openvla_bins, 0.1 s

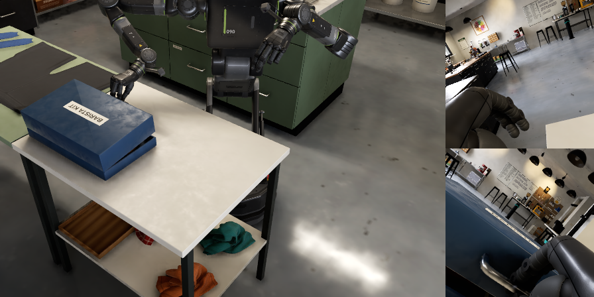R -412 -182 1753, -35 92 15, -48 -4 -88, 0, tips 14 41 124, 24 49 125, 6 48 123, -10 43 55, -22 42 51. L 113 -262 1426, -45 84 30, 28 -19 94, 32, tips 15 -23 124, 24 -70 125, 6 -70 126, -10 -40 66, -21 -39 59. Base. Camera 1044, 3 -79 -61

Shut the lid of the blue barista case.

129 130 130 128 128 128 0 128 128 128 128 128 128 128 128 128 128 128 128 128 128 128 128 128 128 128 128 128 84 128 128 128 128 128 128 128 128 128 128 128 128 128 128 128 128 128 128
